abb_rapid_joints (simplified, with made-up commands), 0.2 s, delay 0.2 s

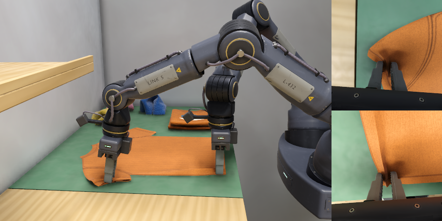R joints -39 55 13 90 -30 55 69, 373 134 794, 1 0 -100, 0 -100 0, 14. L joints -4 56 -5 59 -18 57 8, 663 211 796, 18 0 -98, 0 -100 0, 14. Torso joints 402. Base. Camera 404 1041 1192, 12 -96 -25, -99 -12 -2
T_ROB_R: MoveAbsJ [-38.8,54.9,12.6,89.7,-29.6,55.3,68.6], v10, fine, tool0;
T_ROB_R: g_MoveTo 14.5;
T_ROB_L: MoveAbsJ [-3.9,55.5,-5.5,58.9,-18.4,56.8,8.2], v10, fine, tool0;
T_ROB_L: g_MoveTo 14.4;
Set_torso [402.0];
Set_base [0.0,0.0,0.0];

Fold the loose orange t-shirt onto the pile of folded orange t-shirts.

T_ROB_R: MoveAbsJ [-38.2,54.5,12.4,90.8,-29.8,54.6,68.3], v30, fine, tool0;
T_ROB_R: g_MoveTo 6.5;
T_ROB_L: MoveAbsJ [-4.4,55.9,-5.6,59.2,-18.5,56.3,8.8], v20, fine, tool0;
T_ROB_L: g_MoveTo 7.6;
Set_base [-0.2,0.0,0.0];
